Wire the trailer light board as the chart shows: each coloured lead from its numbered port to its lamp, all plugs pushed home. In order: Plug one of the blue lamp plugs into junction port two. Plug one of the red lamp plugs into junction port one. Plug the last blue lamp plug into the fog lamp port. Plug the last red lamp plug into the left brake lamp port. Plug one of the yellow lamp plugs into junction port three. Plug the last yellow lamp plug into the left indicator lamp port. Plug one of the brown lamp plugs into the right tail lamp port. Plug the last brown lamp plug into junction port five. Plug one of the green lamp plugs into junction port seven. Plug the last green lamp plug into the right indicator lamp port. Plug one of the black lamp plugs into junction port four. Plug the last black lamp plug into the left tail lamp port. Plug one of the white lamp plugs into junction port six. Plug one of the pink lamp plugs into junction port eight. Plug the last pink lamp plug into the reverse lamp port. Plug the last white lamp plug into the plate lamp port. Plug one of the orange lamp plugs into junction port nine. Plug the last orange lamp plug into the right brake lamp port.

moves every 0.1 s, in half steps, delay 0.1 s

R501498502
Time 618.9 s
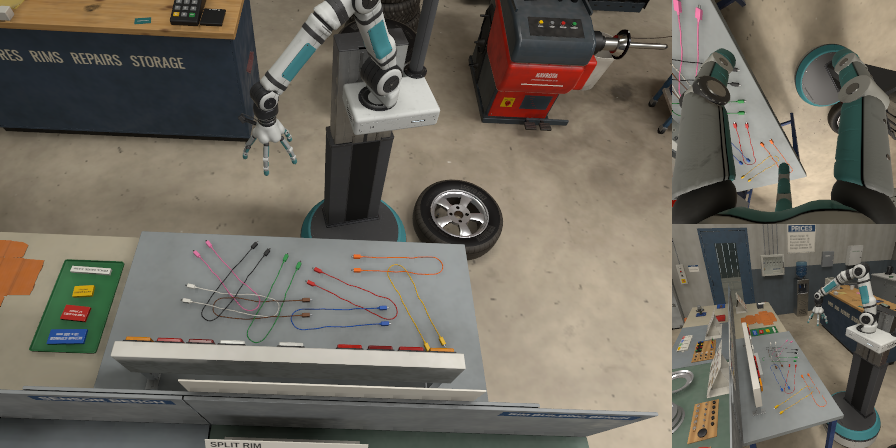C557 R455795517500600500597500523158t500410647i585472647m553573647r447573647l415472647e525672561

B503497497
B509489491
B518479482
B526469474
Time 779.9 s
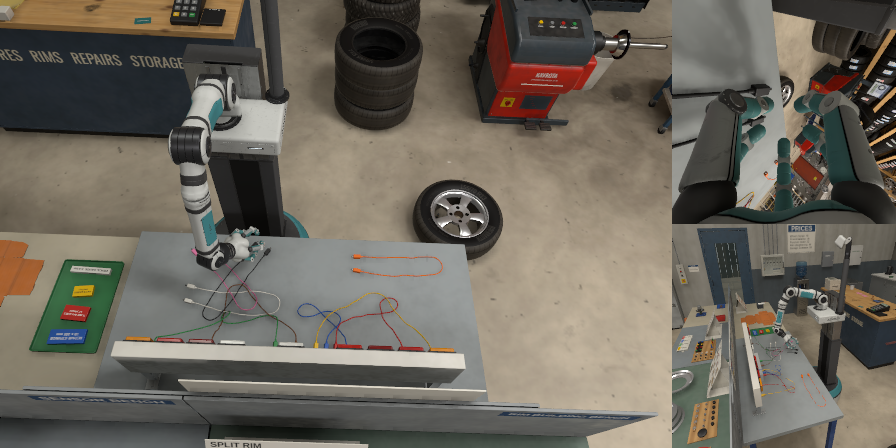C557 R437867470541564565577438512050t500467647i531490646m519527646r481527647l469490646e410730461

R495536528
R496534517t500502500i499500500m499499500r501499500l501500500
R498526507t500502499i498501499m499498499r502498499l503501499
R498516504t500508497i489504496m493490496r507490496l511504496
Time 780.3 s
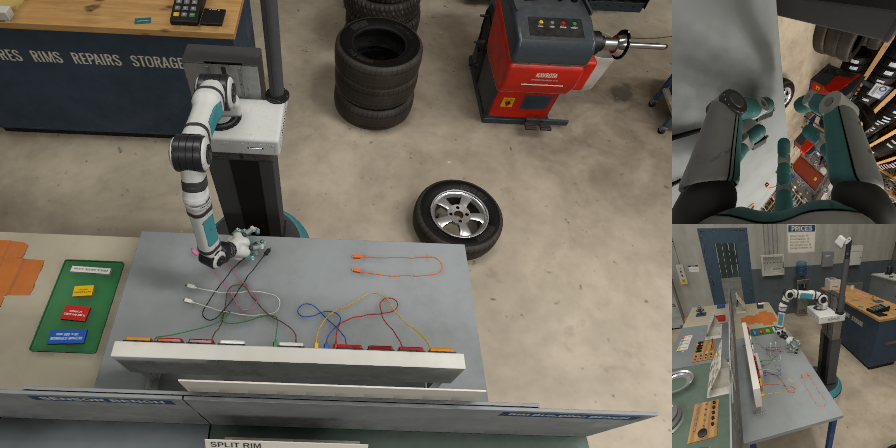C557 R436875474541564565577438512048t500468646i530490646m519526646r481526646l469490646e410736460

R498510501t500502500i498501500m499498500r501498500l502501500
R497508500t500504501i497501501m498498501r502498501l503501501
R497506500t500505502i497501502m498497502r502497502l503501502
R497506500t500509501i492502501m495493501r505493501l507502501
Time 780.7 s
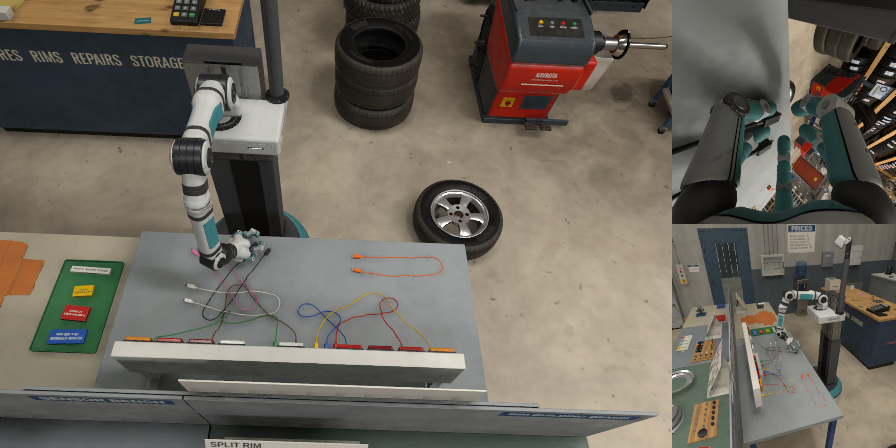C557 R436877473541564565577438512037t500474646i525492646m516522646r484522646l476493646e410738459

R497504500t500511500i490503500m494491500r506491500l509502500
Rt500502499i493502499r504494499
Rt500510493i487504491m492489491r508489491l515502491
Rt500517488i479507484m487482484r513482483l525503482
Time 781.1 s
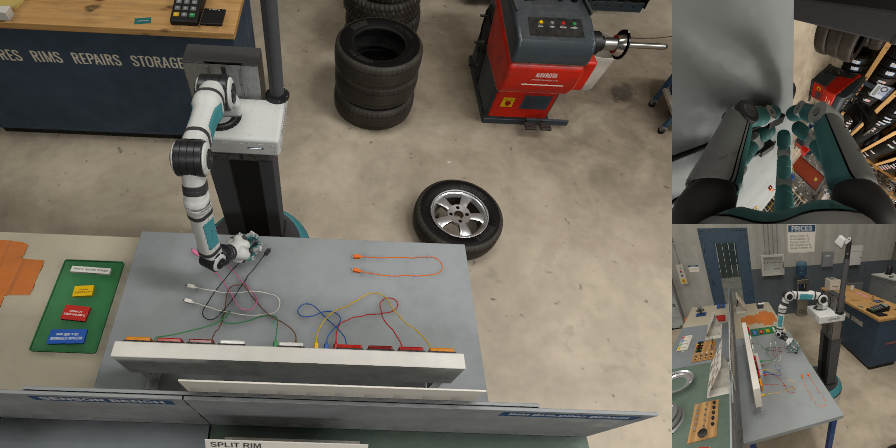C557 R436877473541564565578438512017t500480646i514495644m509512645r491512645l481498646e410739459

R498492501t500511493i490503492m494491492r507491492l515501490
R498484501t500507496i498502499m498498498r502498498l511496495
R498470504t500510494i495504496m496496496r504495496l514497493
R501456507t500512493i492505494m494493494r506492494l517498490
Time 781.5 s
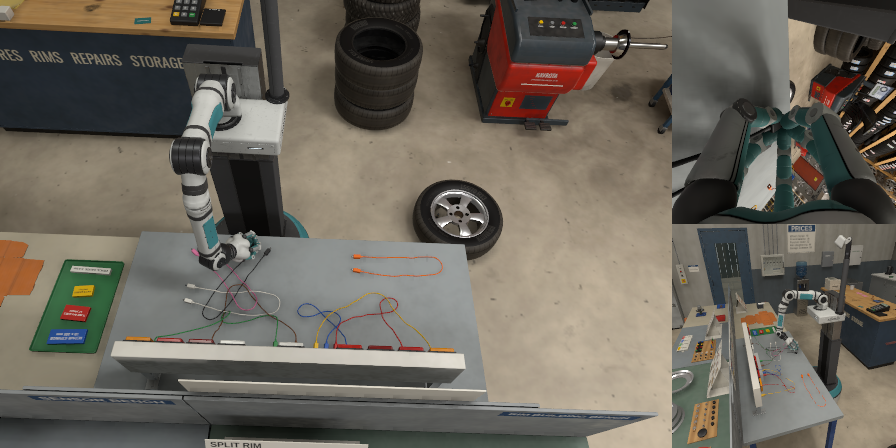C557 R436874473541564565578438512008t500483644i508495640m507508640r494508640l484501643e410736460

R502454509t500514492i490505493m493491492r507491492l519498489
R502460506t500515492i489506493m492490492r508489492l520498489
R500476503
R498490501i489506492
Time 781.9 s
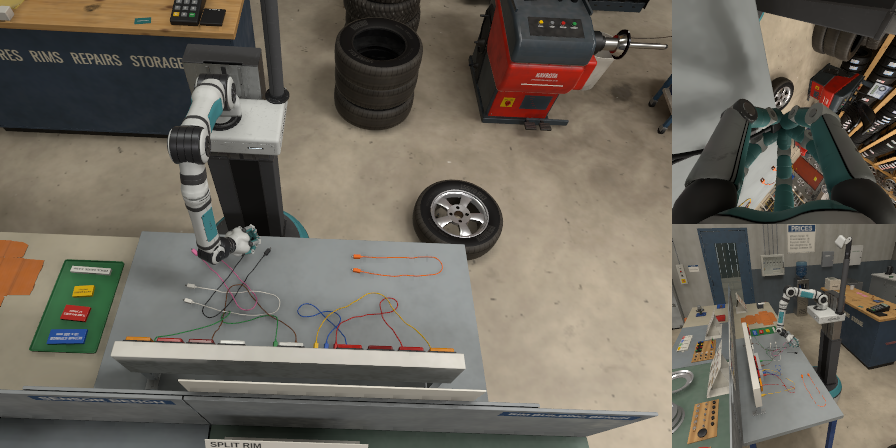C557 R437866474541564565578438512007t500484644i508495640m506507640r495508640l484502643e410728462

hold
hold
R487484490499502498500
R473466475499506498500
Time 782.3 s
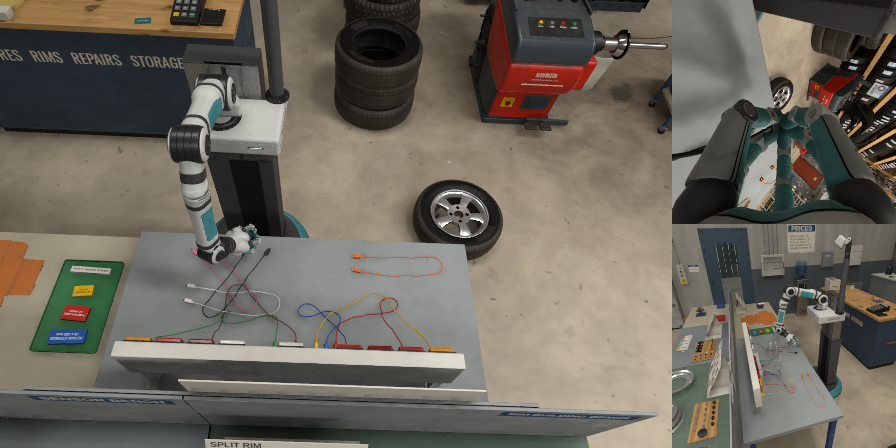C557 R436865473542564564577438512007t500484644i508495640m506507640r495508640l484502643e409727463

R463450463502512499500
R458442457503520497500
R455436451502526499500l520496488
R457432453502532499500t500516490i488507490m491490491r509488490l522497487
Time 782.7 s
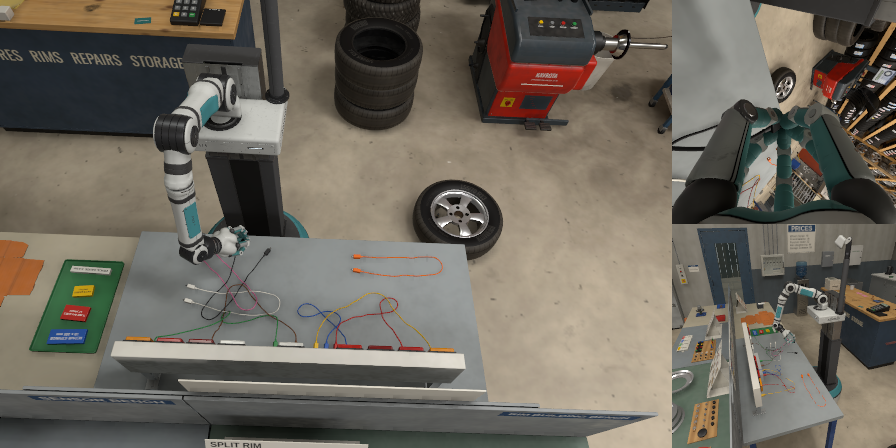C557 R427853463551563558578437500007t500484644i507495640m506507640r495508640l484502643e400719466

R462434456503534497500t500515491i489507491m492491492r508489491l520496488
R465438459503534497500t500516490i488507490m492490491r509488490l522497487
R467440462503536497500t500515491i489507491m492491492r508489491l521496488
R468442466502536496500
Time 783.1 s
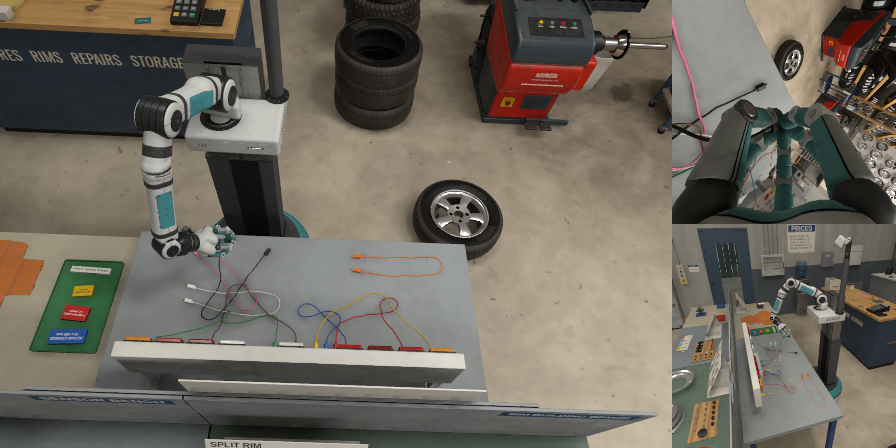C557 R420839453566561543574436478007t500484644i507495640m506507640r495507640l484502643e390710473

R471444469502536496500l520496489
R474444470502536496500
R475444471502536493500
R475444474502536493500
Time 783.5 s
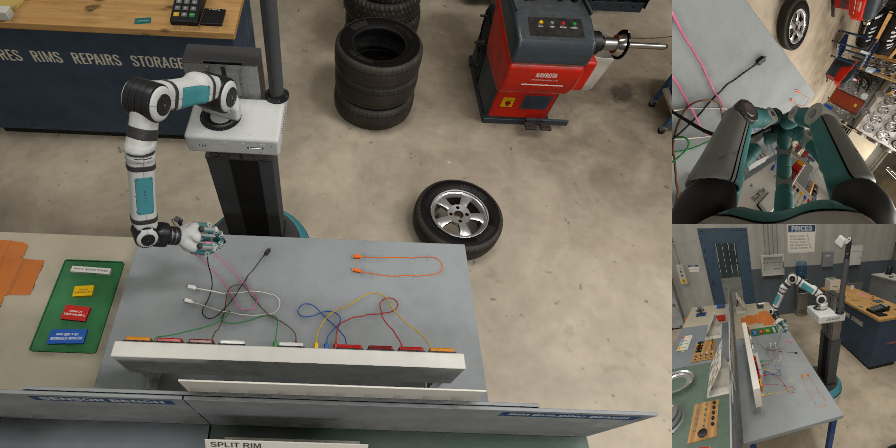C557 R414826445578558524563434458007t500484644i507495640m506507640r495507640l484502643e384703480

R475444474502536493500
R476444476501536492500
R478444477499534490500
R478442477499534490500
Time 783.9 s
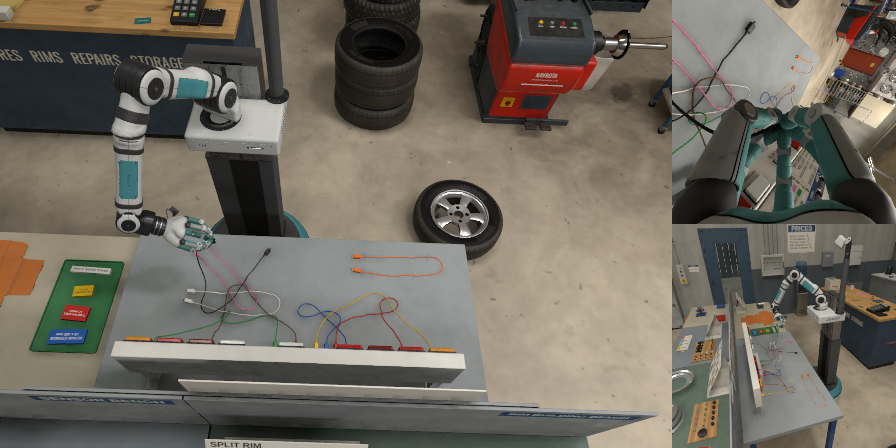C557 R409814439585553502545431443007t500484644i507495640m506507640r495507640l484502643e381696488

R479442476499534490500i489508491l521495489
R480442480500536487500
R480440480498536489500
R480440480497534487500
